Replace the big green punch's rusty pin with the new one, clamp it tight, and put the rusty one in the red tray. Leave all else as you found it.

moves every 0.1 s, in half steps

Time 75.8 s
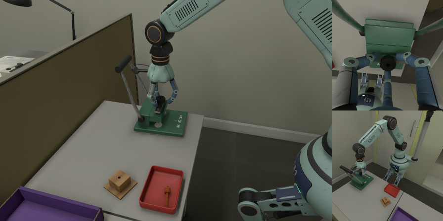C535 R496610431500600500550500586045t500469647i526515646m474515646e561503394

R500498500500380500500
R500498502500380500500
R500500502502380500500
R500500500502380500500
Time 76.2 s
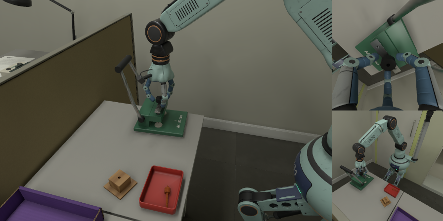C535 R496610431499600500464500593045t500469647i526515646m474515646e561503394

R500500498500380498500
R500500500500380498500
R498500500500380500500
R500498500500380500500
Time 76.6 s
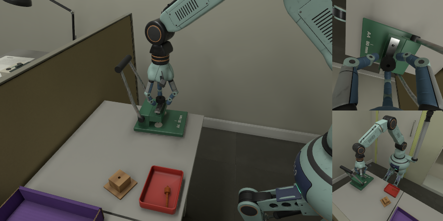C535 R495610431500600500409500541045t500469647i526515646m474515646e561503394

R500498500502378500500
R500500500502378500500
R500500500500382498500
R500500500500382498500
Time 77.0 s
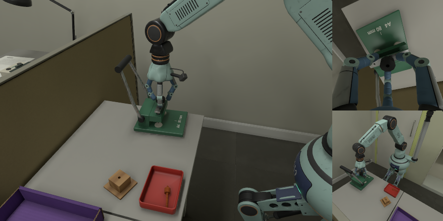C535 R496610431500600500417500445045t500469647i526515646m474515646e561503394

R500500500502380500500
R500498500502380500500
R500498500500380498500
R500500500500380498500
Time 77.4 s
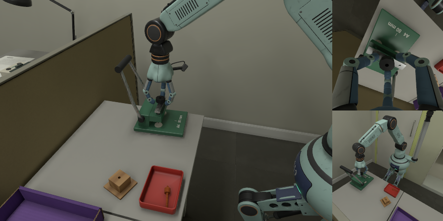C535 R496609431500600500491500400045t500469647i526515646m474515646e561503394

R500500500500380500500t500506500i495498500m505497500
R500498500500380500500t500504499i496498499m504497499
R500498500502388500500t500515494i481489492m519489492
R500500500502428500500t500505500i496498500m504498500
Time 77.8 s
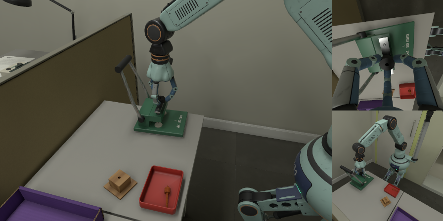C535 R496609431500600500568500426031t500476645i519511645m480511645e561503394

R500500500500474500500t500500501i500500501m501500501
Rt500514494i484490491m518491491
Rt500527485i468481477m533482477
Rt500533479i462478468m539479467
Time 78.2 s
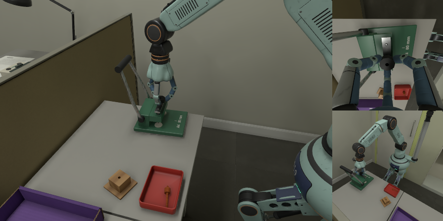C535 R495609431500600500571500429028t500477645i519512645m481510645e561503394

Rt500531480i463478469m538479468
R500500500500526500500t500531481i464477470m537480469
R502500500500572500500
R502500500500606500500
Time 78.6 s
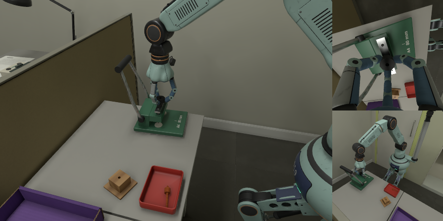C535 R495609431500600500552500414028t500477645i518512645m482511645e561503394

R502500500500618500500
R502500500500622502500
R502500502500620502500
R502500502498620500500
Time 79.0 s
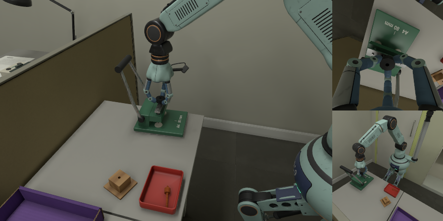C535 R495609431500600500467500406028t500478645i518512645m482511645e561503394

R502500500498620500500
R504500499500620500500
R504500499500620500500
R504500499500622500500
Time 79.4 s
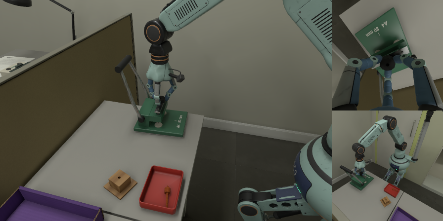C535 R495609431500600500403500477028t500478645i518512645m482512645e561503394

R504500499500620502500
R504500499500620502500
R504500499498620500500t500529482i464476469m536478469
R502500498498620500500
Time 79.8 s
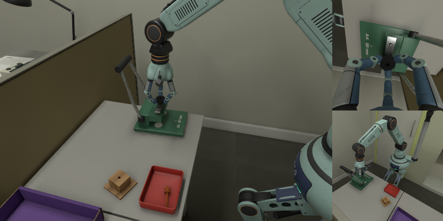C535 R495610431500600500421500561028t500478644i519512645m482512645e561503394

R502500498500620500500
R502500498500618500500
R502500498500620500500
R502500498500620500500
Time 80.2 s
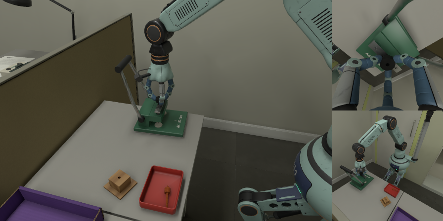C535 R495610431500600500486500599028t500478644i519512645m482512644e561503394

R502500498500620502500
R502500498500620502500
R502500498498618500500
R500500498498620500500
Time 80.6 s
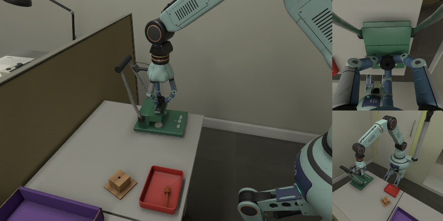C535 R496610431500600500576500565028t500477645i519511645m483511644e561503394

R500500498500620500500t500530482m534478471
R500500500500618500500
R500500500500618500500
R500500500500596500500t500516492i479487487m520487488
